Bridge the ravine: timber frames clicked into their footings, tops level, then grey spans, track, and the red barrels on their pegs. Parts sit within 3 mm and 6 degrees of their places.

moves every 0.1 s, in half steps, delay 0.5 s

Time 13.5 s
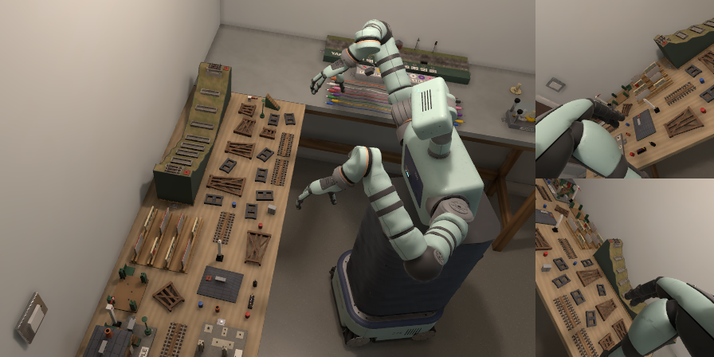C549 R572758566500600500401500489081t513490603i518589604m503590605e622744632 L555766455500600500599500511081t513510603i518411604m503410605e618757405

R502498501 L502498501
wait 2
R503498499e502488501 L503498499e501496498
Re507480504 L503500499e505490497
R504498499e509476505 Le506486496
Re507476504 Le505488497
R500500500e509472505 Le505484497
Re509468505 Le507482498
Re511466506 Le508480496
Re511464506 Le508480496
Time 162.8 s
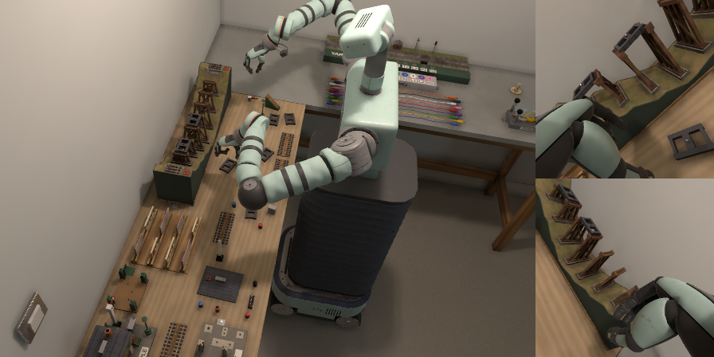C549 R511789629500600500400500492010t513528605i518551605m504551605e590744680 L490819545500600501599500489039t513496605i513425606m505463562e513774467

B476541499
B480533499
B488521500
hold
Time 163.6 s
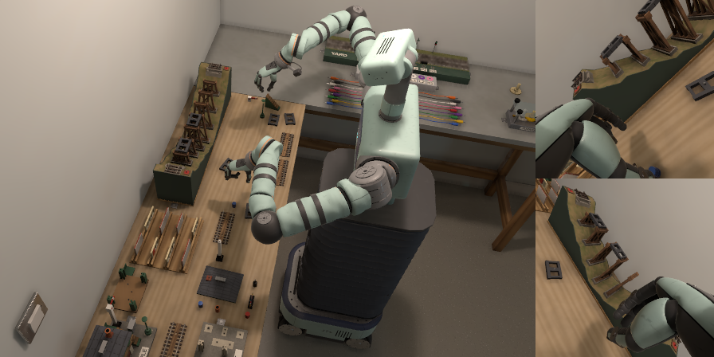C549 R522788600500600501400500493010t513528605i518551605m504551605e600744655 L500818517500600502599500489039t513496605i513425606m505463562e522774442

hold
hold
hold
hold
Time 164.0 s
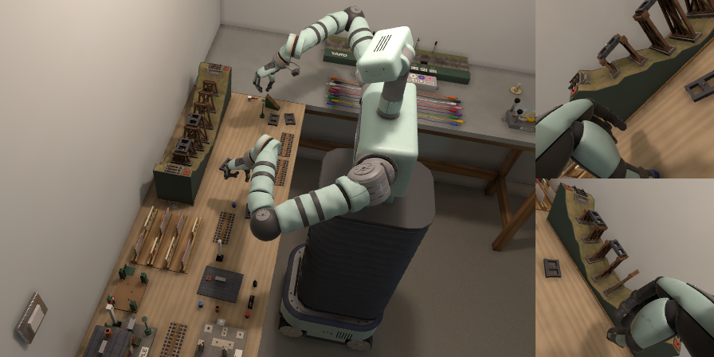C549 R521790603500600499400500493010t513528605i518551605m504551605e601744653 L499819519500600500599500489039t513496605i513425606m505463562e522774440

hold
L513508487t500497500i500503500
L525520475500498500500t500496500i500504500
L539536460500496500500
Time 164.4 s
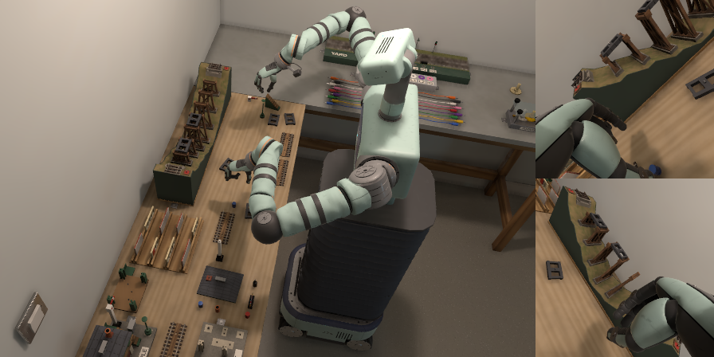C549 R522789601500600500400500492010t513528605i518551605m504551605e601744653 L500818517500600501599500489039t513496605i513425606m505463562e522774440

L546552452500496500500t500499500i500499500
L547558455500496500500t500496500i500504500
L541558461t500499500i500501500
L527546475t500498500i500503500
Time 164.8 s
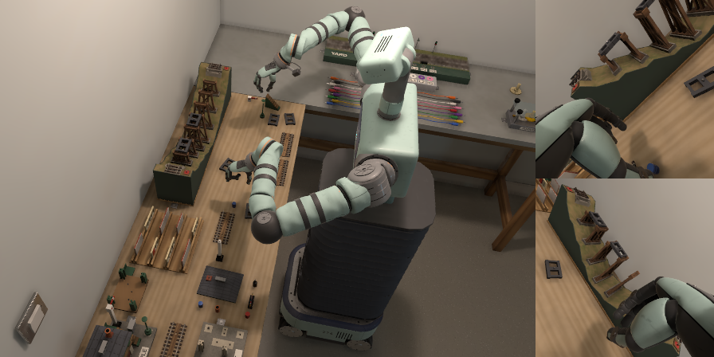C549 R521789602500600499400500492010t513528605i518551605m504551605e601744653 L501820517500600500599500489037t513495605i513427606m505463562e523774439

L513530486t501491499i501509499m500500498
L504514493t500497500i500503500m499500500
Lt500502500i500497500m500500501
hold
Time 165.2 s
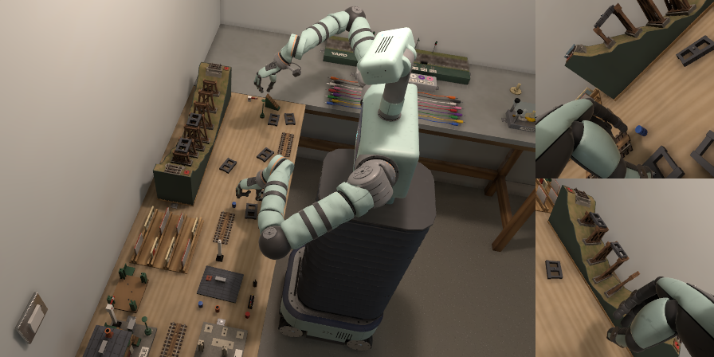C549 R521789601500600500400500492010t513528605i518551605m504551605e601744653 L510832507500600501600500492032t513491605i513430606m505463562e528781431

hold
L503504499499498502500i500499500
L504514499
L503520499
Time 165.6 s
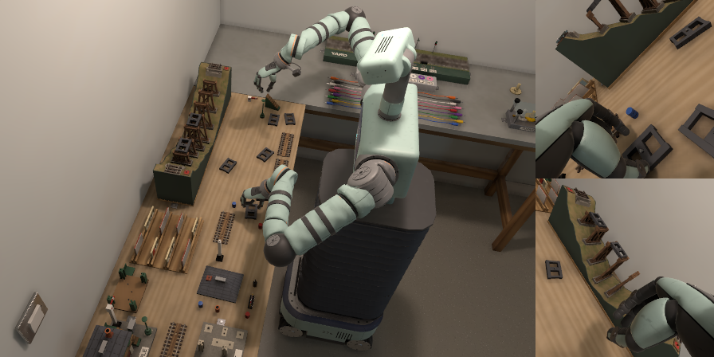C549 R521789602500600500400500492010t513528605i518551605m504551605e601744653 L513838505500600500600500492025t513487604i513435605m505463561e532785428

L503520499
L503516499
L502510501500500500500
L501504498
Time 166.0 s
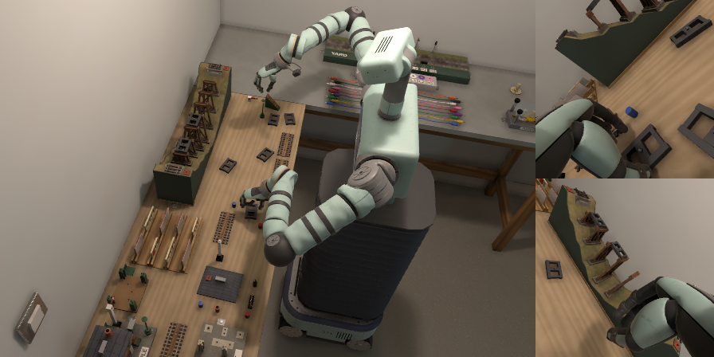C549 R521789602500600500400500492010t513528605i518551605m504551605e601744653 L513839505500600500600501493031t513491605i513430605m505463563e532786428

L501500498
hold
hold
Lt500497500i500502500
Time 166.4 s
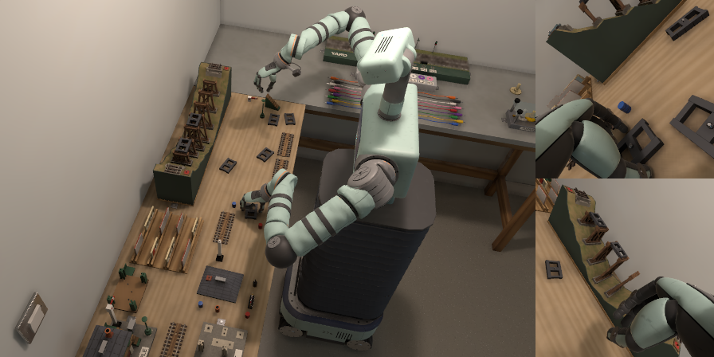C549 R521789602500600500400500492010t513528605i518551605m504551605e601744653 L513844505500600500600500493031t513491605i513430605m505463563e533788429

Lt500495500i500505500
hold
Lt500495500i500505500
Lt500496500i500505500
Lt500496500i500505500
Lt500499500i500502500
Lt500493499i501507499m500500499
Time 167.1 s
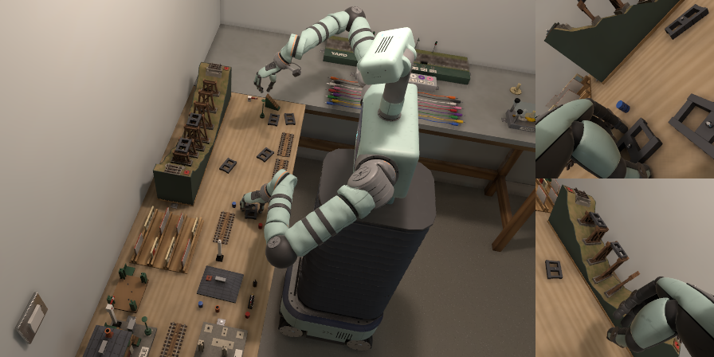C549 R521789602500600500400500492010t513528605i518551605m504551605e601744653 L513844505500600500600500493029t513490605i513432605m505463563e533789429

Lt501487497i502513497m500500497
Lt501483496i502516496
Lt501484497m500500497
Lt501483497i501517496m500500497
hold
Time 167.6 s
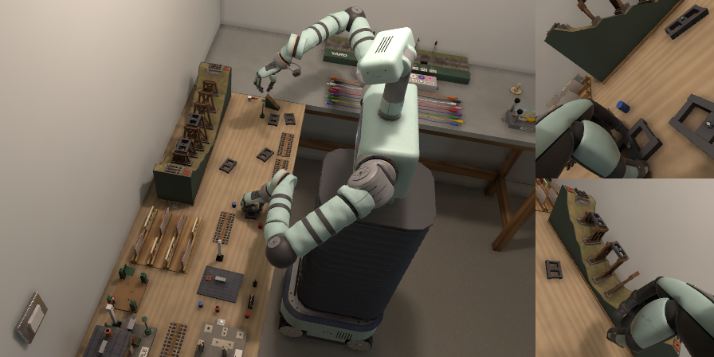C549 R521789602500600500400500492010t513528605i518551605m504551605e601744653 L513844505500600500600500493024t513486605i513436606m505463563e533789429

Lm500500497
hold
L501494498
L498480499m500500498e490486503
L493460502e484474503
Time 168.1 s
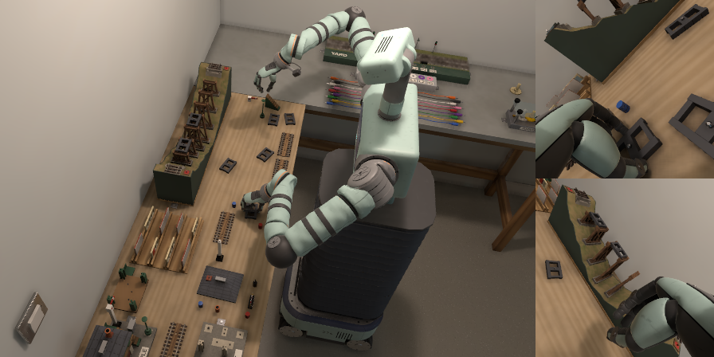C549 R521789602500600500400500492010t513528605i518551605m504551605e601744653 L513844505500600500600500493022t513485604i513438605m505463559e533789429

L478438509
L459420516500502500500m500499498
L442410522500504500500
L430406527500504500500
